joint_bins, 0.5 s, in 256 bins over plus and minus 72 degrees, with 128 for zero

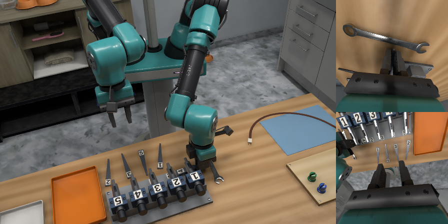R joints -18 43 79 -24 56 17, 737 -117 241, 17 4 -98, 22 -98 -1, 34. L joints -12 61 75 -25 51 134, 754 112 26, 0 0 -100, 97 24 0, 10. Camera 1420 -3 832, -76 2 -65, 9 99 -7

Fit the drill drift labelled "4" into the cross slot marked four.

128 128 128 128 128 128 92 126 116 141 161 125 106 1
